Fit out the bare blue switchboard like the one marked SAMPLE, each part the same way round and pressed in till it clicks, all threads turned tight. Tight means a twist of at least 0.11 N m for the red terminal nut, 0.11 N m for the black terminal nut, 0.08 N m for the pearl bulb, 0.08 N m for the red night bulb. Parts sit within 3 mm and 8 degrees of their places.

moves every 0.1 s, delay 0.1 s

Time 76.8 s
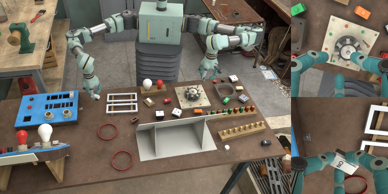C547 R419747486501600500588499453022t500482646i517509646m483509646e394693554 L589726500500600500446500416042t500529647i525486646m475486647e651676533

R414499523500551500500
R415499523500550500500
R416500523500549500500
R419502523501546501500
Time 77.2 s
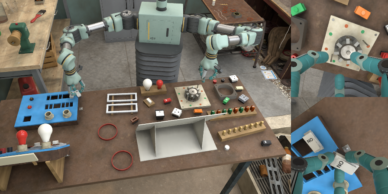C547 R392747493501600500551499414022t500482646i517509646m483510646e388694565 L589726500500600500446500416042t500529647i525486646m475486647e651676533

R430508520501535501500
R444515516500522501500
R465519511500511501500
R482519506
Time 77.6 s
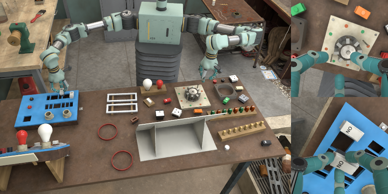C547 R371750499501600500517500402022t500482646i517509646m483510646e387695568 L589726500500600500446500416042t500529647i525486646m475486647e651676533

R494512503
hold
R501501501
hold
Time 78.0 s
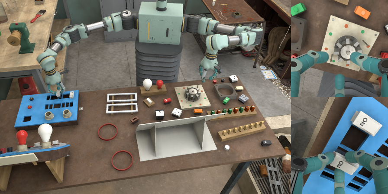C547 R368754500500600500515500401022t500482646i517509646m483510646e387697568 L589726500500600500446500416042t500529647i525486646m475486647e651676533

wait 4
R502498501i485494493m514494493
R503498501
hold
hold
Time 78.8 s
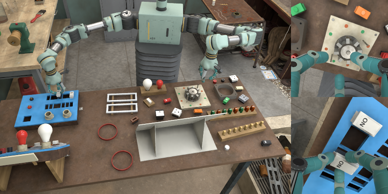C547 R368755500500600500515500401022t500482646i517510646m483510646e387697568 L589726500500600500446500416042t500529647i525486646m475486647e651676533

hold
R501499501499499500500
hold
R501501501498498500500
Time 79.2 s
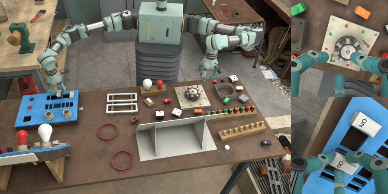C547 R368755500500600500516500401022t500482646i517510646m483510646e387697568 L589726500500600500446500416042t500529647i525486646m475486647e651676533

R501502501499499500500
R501503501
R502503501
R502503501
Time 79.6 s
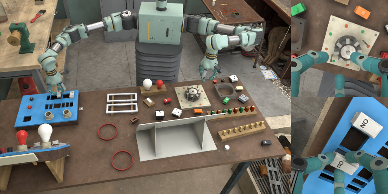C547 R368756500500600499516499401022t500482646i517510646m483510646e387697569 L589726500500600500446500416042t500529647i525486646m475486647e651676533

R501502501
R501501501
hold
hold
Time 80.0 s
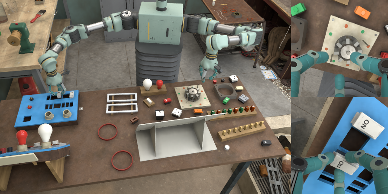C547 R369757500500600499516499401022t500482646i517510646m483510646e387698569 L589726500500600500446500416042t500529647i525486646m475486647e651676533

hold
R501502501
R501505501
R501507501
R501508501
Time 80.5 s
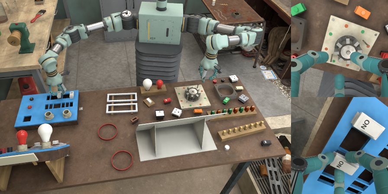C547 R369758500500600499516499401022t500482646i517510646m483509646e387698569 L589726501500600500446500416042t500529647i525486646m475486647e651676533

R501508501
hold
hold
hold
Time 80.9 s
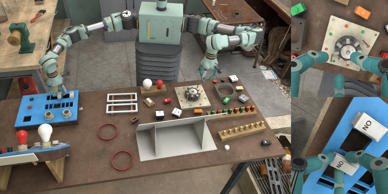C547 R369759500500600499516499401022t500482646i516510646m483509646e387699569 L589726501500600500446500416042t500529647i525486646m475486647e651676533

Rt500506498i489496495m511496496
Rt500502500i496498499m504498499
Rt500499500i501500500m499500500
Rt500498500i502501500m498501500
Rt500497500i503502500m498502500
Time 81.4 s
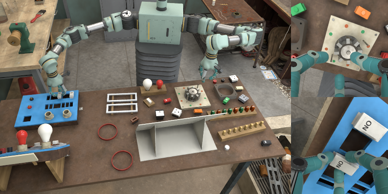C547 R369760500500600499516499401024t500481646i518510647m481509646e387699569 L589726500500600500446500416042t500529647i525486646m475486647e651676533

Rt500496500i503503500m497503500
hold
Rt500497500m499501500
R501498501
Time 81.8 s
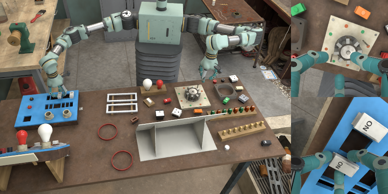C547 R369760500500600499516499401032t500477646i521512647m479512646e387699568 L589726500500600500446500416042t500529647i525486646m475486647e651676533

R501494501
R501489501i501500500
R501484500t500499500
R501481498501500501500m499501500
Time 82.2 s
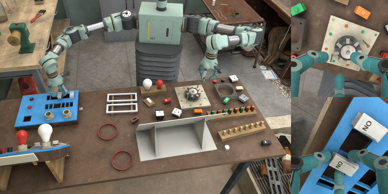C547 R369759500500600499516499401033t500476646i521513647m479512646e387698569 L589726500500600500446500416042t500529647i525486646m475486647e651676533

R501484495
R502489493
R502493494
Rt500499501
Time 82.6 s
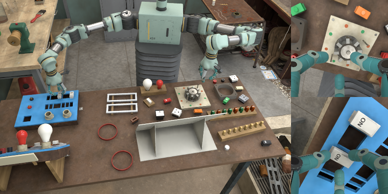C547 R369755498500600500516500401034t500475646i522513647m478513646e388697566 L589726500500600500446500416042t500529647i525486646m475486647e651676533

R501497499
hold
hold
hold
R503498501500486500500t500506500i496498500m506497501
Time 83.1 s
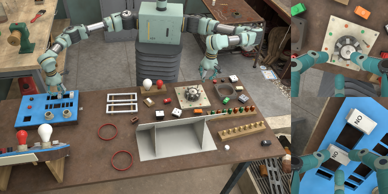C547 R369754497500600500516500401035t500474647i522513647m478513646e388697565 L589726500500600500446500416042t500529647i525486646m475486647e651676533

R504498501500472500500m508495501
R506497501500460500500t500506499i496497500m504498500
R506497502500457500500t500506500i496497500m505497500
R505497502500467500500i496497500
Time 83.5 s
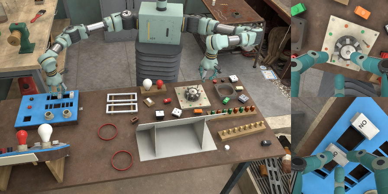C547 R370754497500600500543500410024t500480647i518510647m483509647e388696566 L589726500500600500446500416042t500529647i525486646m475486647e651676533

R504498502t500502499i497498498m505497498
R502502501t500506497i491495496m509495496
R501506501500497500500t500501500i499500500m500500499
R501510501t500500501m498501501
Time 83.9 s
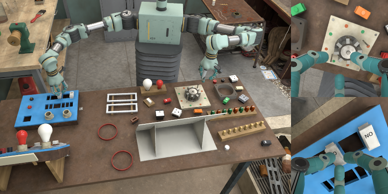C547 R371754497500600500562500422010t500486645i512506644m490506645e388696566 L589726500500600500446500416042t500529647i525486646m475486647e651676533

R501511501
R501512501i501501501
R501514502t500499500m497502502
R501516502m496502502
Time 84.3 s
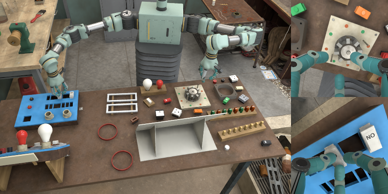C547 R371756497499600499563500422014t500485646i514508646m489507645e388697566 L589726501500600500446500416042t500529647i525486646m475486647e651676533

R501516502m496502503
R500513502t500499501
R500513502501500499500t500499500i499499499m496503503
Rt500504499i493496497m502499500
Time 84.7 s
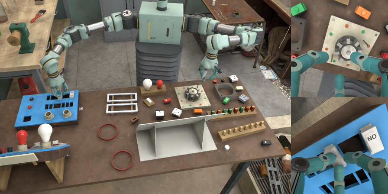C547 R371757497499600499562500422014t500484646i514508646m488506644e388697566 L589726501500600500446499416042t500529647i525486646m475486647e651676533

Rt500508497i489493494m507496497
Rt500510496i488493493m509495496
Ri492495495
R503509499501498498500t500505498i495498497 L501500500500499500500
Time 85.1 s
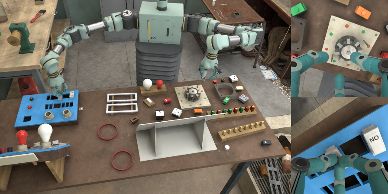C547 R370758498499600499562500421000t500489643i506502642m493503642e388698566 L589726501500600499446500416042t500529647i525486646m475486647e651676533

R504501498501491498500t500495501i504503501m496503501 L513507498500495500500
R506492499500483498500t500479504i520513505m481512505 L527515497500489500500
R516480501500473499500t500469504i531519505m470518505 L544525496500482500500
R527468507500466499500t500469503i528517503m469519504 L557532496500477500500
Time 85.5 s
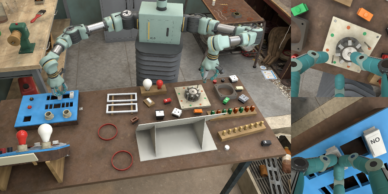C547 R371758497500600500570500428019t500479645i515508645m487506643e388696566 L594729500500600500451500413042t500529647i525486646m475486647e655679537

R545462514500461500500t500482501m475515502 L566536497500474500500
R560462518500459499500t500494500m491506500 L570539498500472500500
R571466521500459499500m499501500 L570540497500471500500
R575469521500458499500 L567541496500471499500
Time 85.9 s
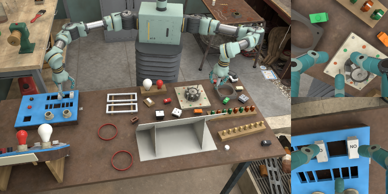C547 R384747500500600500592500462074t500455647i538522646m460523647e386692572 L613740498499600500477500403042t500529647i525486646m475486647e663686550

R577471521500458499500t500501500 L557542496500472499500
R578472521500458499500 L546543497500475499500
R578472522500458499500 L530540499500481499500
R578471522501458499500 L516534500499488499500
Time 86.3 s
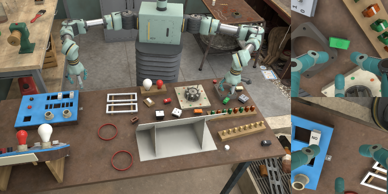C547 R408738506500600500600500505072t500456647i538522646m462522647e385689572 L630754496500600501506501400042t500529647i525486646m475486647e666691557

R577471522500458499500 L506523501
R576471521500459499500 L502512501
R568474520500463499500
R557478517501469499500
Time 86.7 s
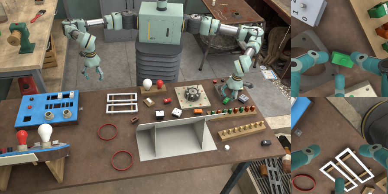C547 R432730512501600500588499548072t500456647i538522646m462522647e389685565 L633761496500600500513500401042t500529647i525486646m475486647e666692558

R538486512501479499500
R521492507
hold
hold
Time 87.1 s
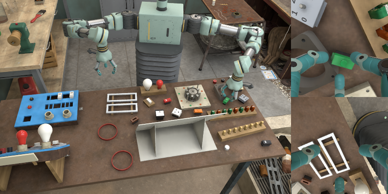C547 R444726516501600501575499566072t500456647i538522646m462522647e391682560 L633761496500600500513500401042t500529647i525486646m475486647e666692558

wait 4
R499499501 L499499501
hold
hold
hold
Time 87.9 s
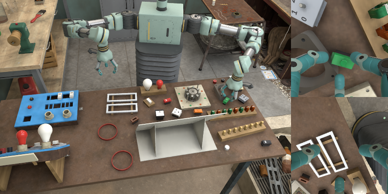C547 R444725516502600501574498567072t500456647i538522646m462522647e391683560 L633761496500600500513500401042t500529647i525486646m475486647e666692558

R499499501 L498496500502498498500t500499500i499500500m501500500
L496493499505496496500e495494483
L494488498508493494500
L493486497509492492500
L492484497510491490500
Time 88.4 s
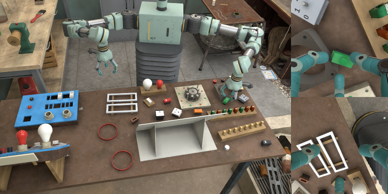C547 R444725516502600501574498567072t500456647i538522646m462522647e391682560 L632760496504600505518504402040t500528647i524486646m475486647e664691552

L492484497511491489500
L492486497511491488500
L492490497510491489500
L494497498507493491500
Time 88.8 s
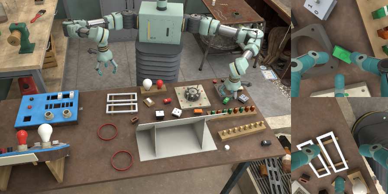C547 R444726516502600501574498567072t500456647i538522646m462522647e391682560 L630755495514597517528513405040t500528647i524486646m476486647e659688543

L496503499505495494500
L498505501
hold
hold
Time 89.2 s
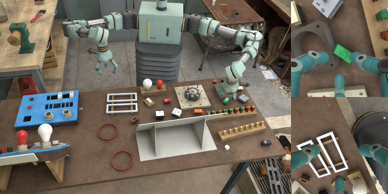C547 R444726516502600501574498567072t500456647i538522646m462522647e391682560 L629756495520595524534516407040t500528647i524486646m476486647e656688539

L500499501
hold
hold
Li518490500
Li525486503
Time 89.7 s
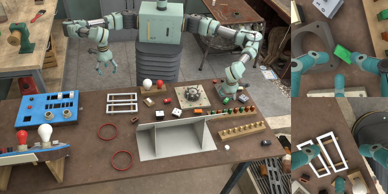C547 R444725516502600501574498567072t500456647i538522646m462522647e391682560 L629756495520595524534516407042t500528647i527484647m476486647e656688538

Li525486502
Li520489500
Li516491499
Li513492499
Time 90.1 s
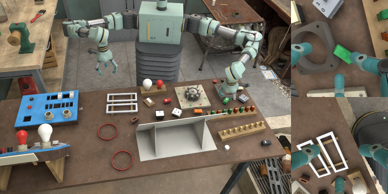C547 R444725516502600501574498567072t500456647i538522646m462522647e391682560 L629756495520595524534516407064t500528647i555468648m476486647e656688538

Li510494499
Li509495499
Li509495498
Li507496498
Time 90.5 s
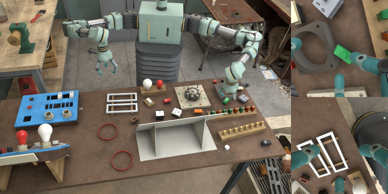C547 R444725516502600501574498567072t500456647i538522646m462522647e391682560 L629756495520595524534516407074t500528647i568461647m476486647e656688538

hold
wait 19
L500501501
L500503502
L500505502
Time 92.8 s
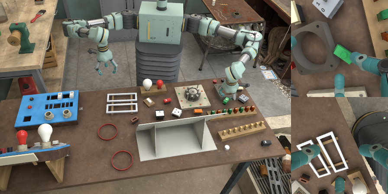C547 R444725516502600501574498567072t500456647i538522646m462522647e391682560 L629757495520595524534516407076t500528647i571459646m476486647e656688538

L501506502499501499500
L501508501
L500510501
L500513501500500500500
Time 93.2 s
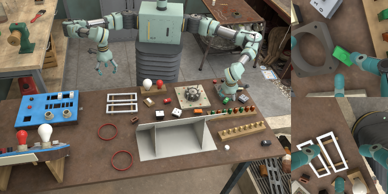C547 R444725516502600501574498567072t500456647i538522646m462522647e391682560 L629759495521595523534515407076t500528647i571459646m476486647e656689538

L500515501
L500516501
L500516501
L499513501
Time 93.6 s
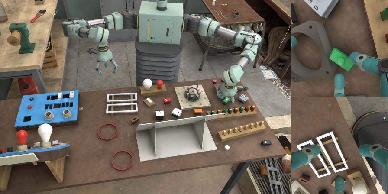C547 R444725516502600501574498567072t500456647i538522646m462522647e391682560 L629765495520595523534515407076t500528647i571459646m476486647e656692538

L499509501
L499505501
hold
hold
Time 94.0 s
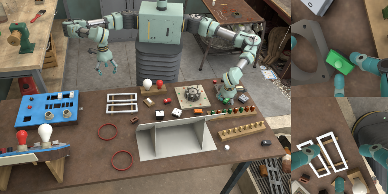C547 R444725516502600501574498567072t500456647i538522646m462522647e391682560 L629767495520595523534515407076t500528647i571459646m476486647e656693538

hold
hold
Lt500489500m509506500
hold
Lm508505500
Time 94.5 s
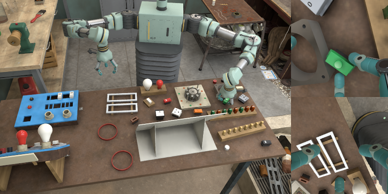C547 R444725516502600501574498567072t500456647i538522646m462522647e391682560 L629767495520595523534515407067t500520647i571459646m481489647e656693538

Lt500496499m506503499
Lt500495498m508505498
Lt500493497m511508496
Lt500491496m512511495
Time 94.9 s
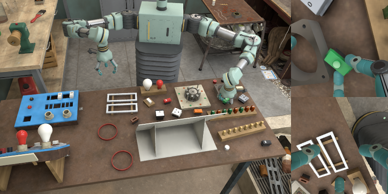C547 R444725516502600501574498567072t500456647i538522646m462522647e391682560 L629767495520595523534515407065t500519647i571459646m484488648e656693538

Lt500490496m512514493
Lt500489495m511516491
Lt500488495m510519490
hold
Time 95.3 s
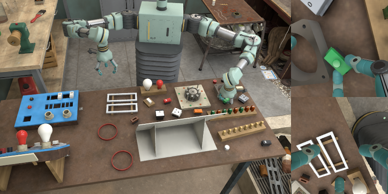C547 R444725516502600501574498567072t500456647i538522646m462522647e391682560 L629767495520595523534515407064t500519647i571459646m486489647e656693538

hold
L495496499
L489494497
L479494493
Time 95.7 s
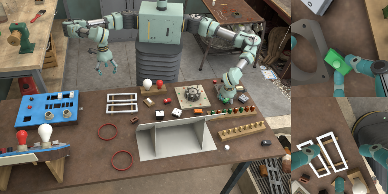C547 R444725516502600501574498567072t500456647i538522646m462522647e391682560 L628767494520595523534515407064t500519647i571459646m484490647e655693537

L471496491
L472500492
L478503494
L487502497
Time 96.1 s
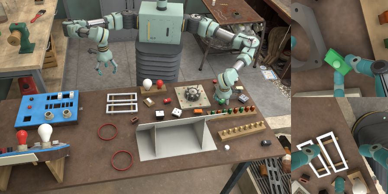C547 R444726516502600501574498567072t500456647i538522646m462522647e391682560 L620767492521595523534515407064t500519647i571459646m484490647e651694531

hold
hold
hold
hold
Lt500519499m488493500
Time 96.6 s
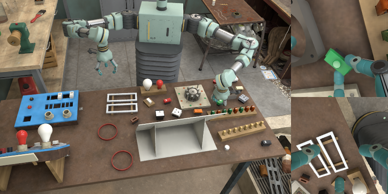C547 R444725516502600501574498567072t500456647i538522646m462522647e391682560 L618767491520595523534515407064t500519647i571459646m484490647e650694530

L500499501t500517497m488493499
Lt500515495m489492498
Lt500508499m492494500
L500499501t500499502m498499500
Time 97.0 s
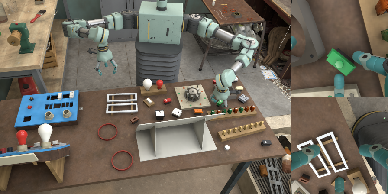C547 R444726516502600501574498567072t500456647i538522646m462522647e391682560 L618767491520595523534515407083t500535643i571459646m474484646e650694530

Lt500495503m501501501
Lt500494502m502502500
Lt500496501
Lm501501500
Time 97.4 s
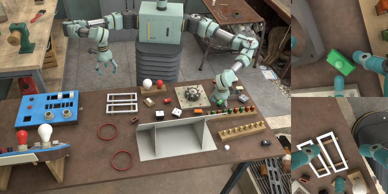C547 R444725516502600501574498567072t500456647i538522646m462522647e391682560 L618767491520595523534515407081t500532646i571459646m473484646e650694530

hold
hold
L500491501
L500483501
L500476501
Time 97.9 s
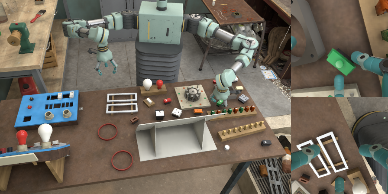C547 R444726516502600501574498567072t500456647i538522646m462522647e391682560 L618766491520595523534515407079t500530647i571459646m474484646e650693531

L499474501
L499480501
hold
hold
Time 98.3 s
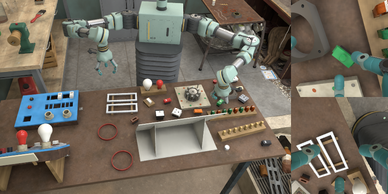C547 R444725516502600501574498567072t500456647i538522646m462522647e391682560 L618759491520595523534515407079t500530647i571459646m474484646e651690531

hold
hold
L500499501500511504500t500499500i495503501m501501500
L500500501499523509500i488507501
L500501501498537514500t500499500
